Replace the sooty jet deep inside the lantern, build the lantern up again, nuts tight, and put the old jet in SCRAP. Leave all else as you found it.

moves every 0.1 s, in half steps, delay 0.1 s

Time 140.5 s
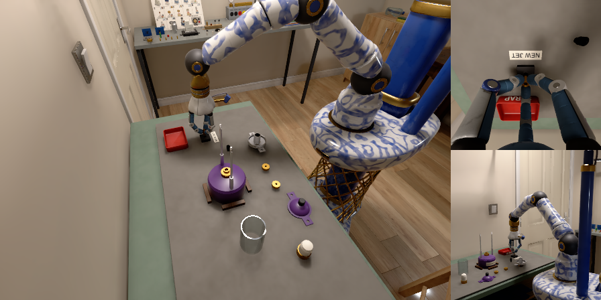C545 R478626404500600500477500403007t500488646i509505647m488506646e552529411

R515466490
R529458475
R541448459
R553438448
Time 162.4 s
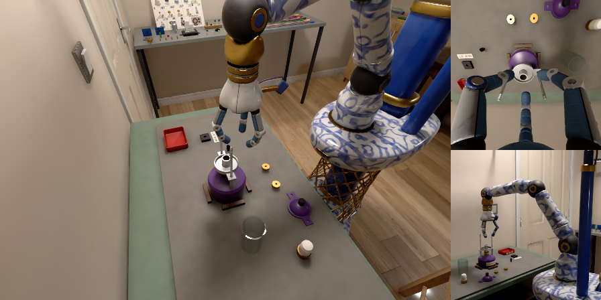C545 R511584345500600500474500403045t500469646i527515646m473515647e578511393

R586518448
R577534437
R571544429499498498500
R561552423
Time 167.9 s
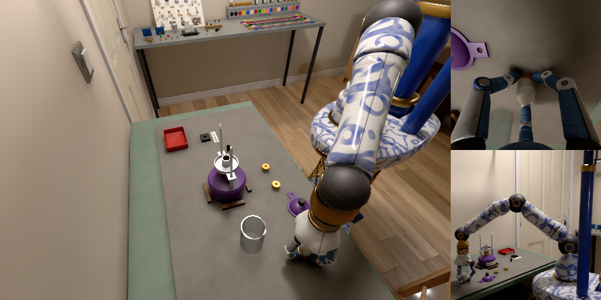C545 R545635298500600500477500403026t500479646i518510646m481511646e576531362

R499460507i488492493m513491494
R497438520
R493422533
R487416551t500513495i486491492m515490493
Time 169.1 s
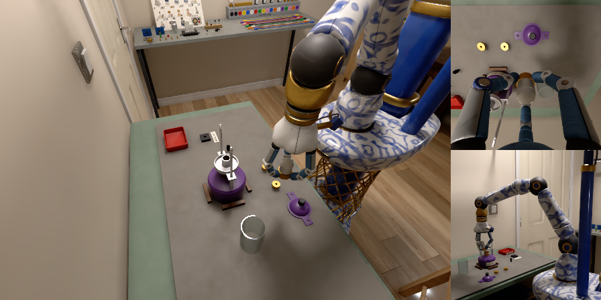C545 R529594332500600499478499403026t500479646i518509646m482511646e584510390

R429460566
R419472556
R413486545
R415504528
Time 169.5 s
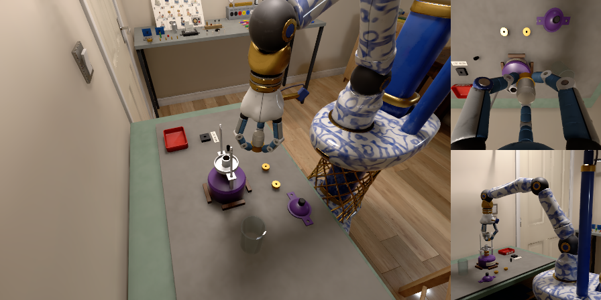C545 R512588344500600500478500403026t500479646i518509646m482511646e577512393

R424520515
R441536505
R458546498
R479540495i481489489m518487490
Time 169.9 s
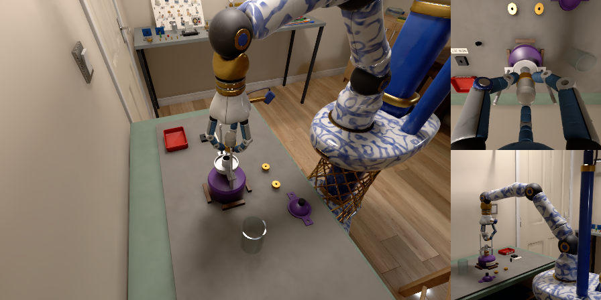C545 R499595346500600500478500403026t500479646i518509646m482511646e567520390

R492530498
R500514500
R501504502
hold
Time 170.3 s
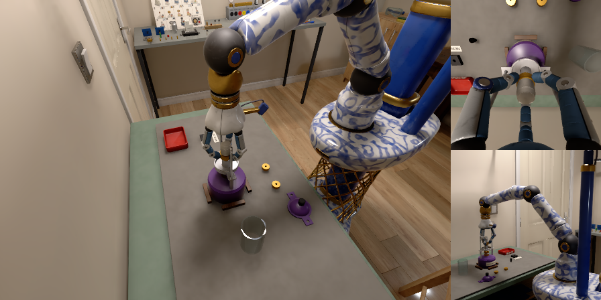C545 R498599346500600500478500403026t500479646i518510645m481510646e566521389

R500498500
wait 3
R502500499
R502502499
R500506500
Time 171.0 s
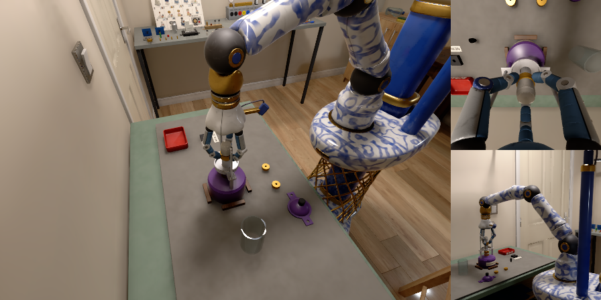C545 R498599345500600500478500403026t500479646i518510645m481510646e566521389

R500506500
R500506500
R500506500
R500508500
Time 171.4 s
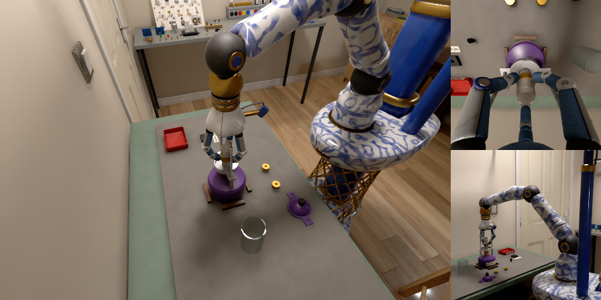C545 R498601345500600500478500403026t500479646i518510645m481510646e566521389

R500508500
R500508500
R500506500
R501504502
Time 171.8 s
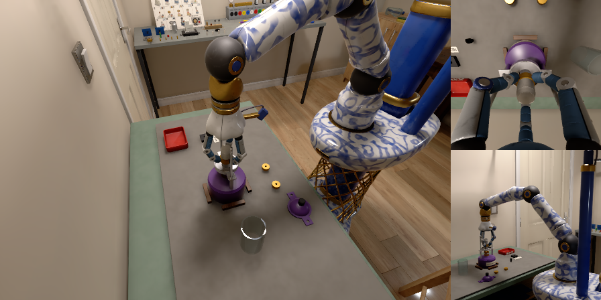C545 R498602345500600500478500403026t500479646i518510645m481510646e565521389

R501504502
R500502500
R500500500
hold
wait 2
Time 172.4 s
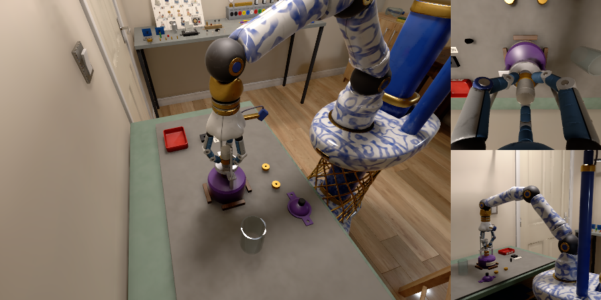C545 R498603345500600500478500403026t500479646i518509645m481510646e565521389

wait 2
Rt500514494i484490491m517489491
Rt500507498i492495497m508495497
Rt500499500i500500501m500500501
Ri501501500m499500500
Rt500499499i501501499m499501499
Rt500498499i502501499m498501499
Rt500497500i502501500m498501500
Ri502501500m498501500
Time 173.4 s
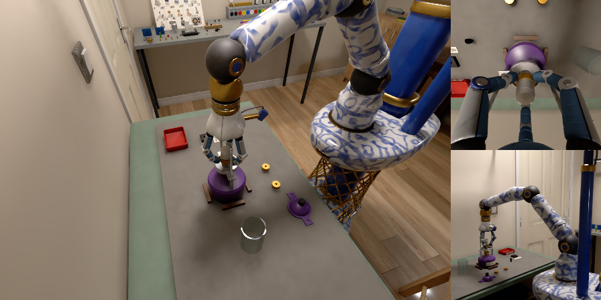C545 R498603345500600500478500403034t500474646i521511645m477512646e565521389

Ri502502500m498501500
Rt500499501i502502501
Rt500498500i502502501m499501500
Rt500499500
Rt500499500
R500498500t500498500i502502500m498501500
R500488500t500492500i507504500m494504500
R500472500t500487500i511507500m489507500
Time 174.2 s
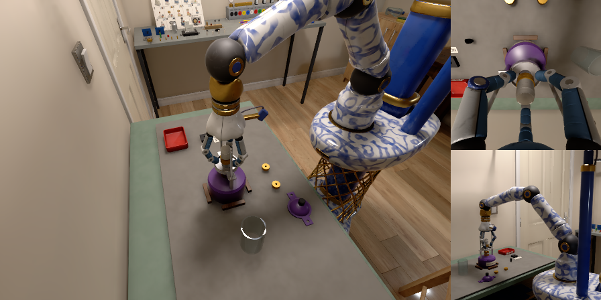C545 R498602345500600500478500403040t500471646i524514646m475514646e565521389

R500456500t500484500i514508500m486509500
R501446502
R503442501
R504442500
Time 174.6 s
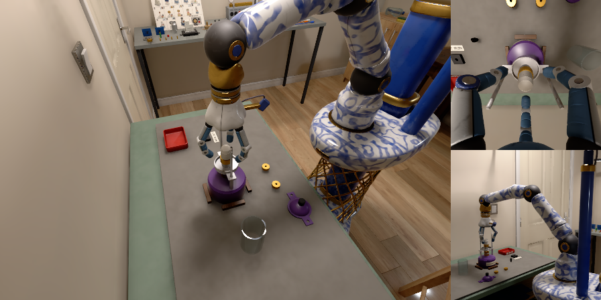C545 R498593345500600500478500403072t500455646i538522646m462522646e567520390

R517442498
R532446492
R542452477
R545462457
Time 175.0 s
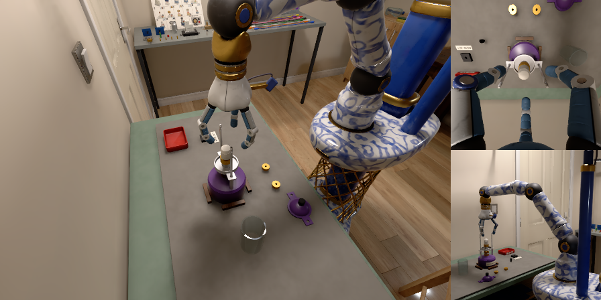C545 R503581344499600500478500403075t500454646i539523646m460523646e572516390

R543474433
R537486414
R527504403
R516522400
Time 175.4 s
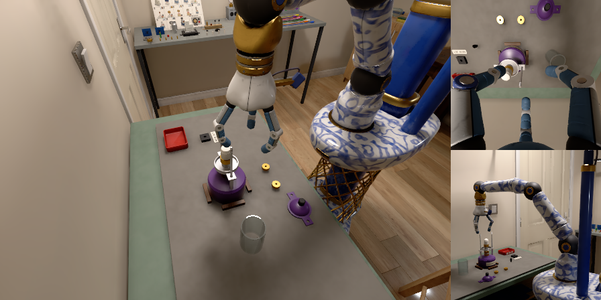C545 R512576329500600500478500403075t500454646i539523646m460523646e572520382

R508544407
R502564417
R499580436
R496590452
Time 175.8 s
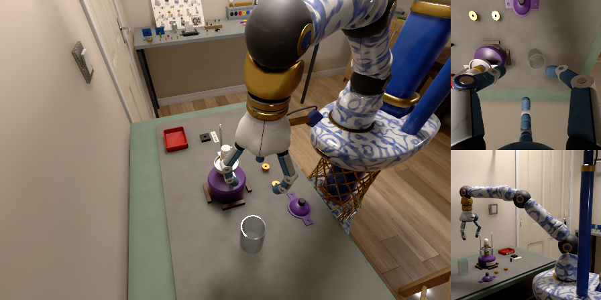C545 R514587310500600501478501403075t500454646i539523646m460523646e568532369

R497590470
R499580482
R499560494
R500540500
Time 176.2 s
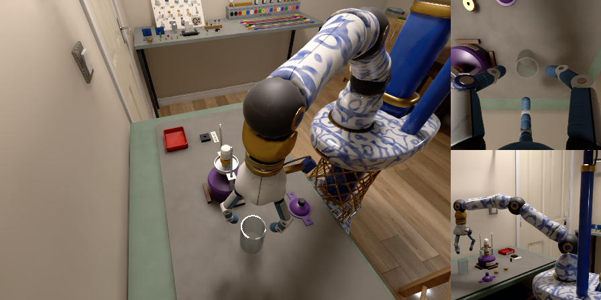C545 R513605304500600501478501403075t500454646i539523646m460523646e566536366

R501522502
R500506500
hold
hold
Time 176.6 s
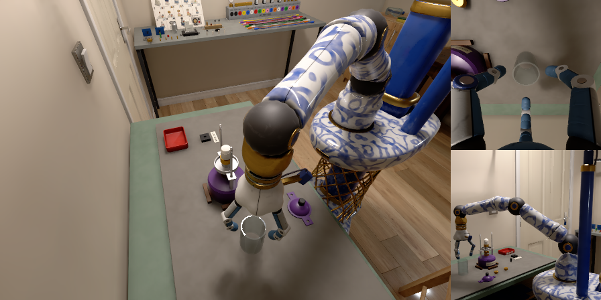C545 R513609304500600500478500403075t500454646i539523646m460523646e566536366

R500516500
R500532500
R498542501
R500542500
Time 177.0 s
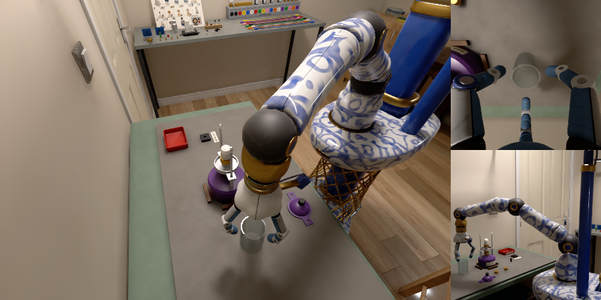C545 R513615304500600500478500403075t500454646i539523646m460523646e565538366

R500534500
R500522500
R501510502
R500502500
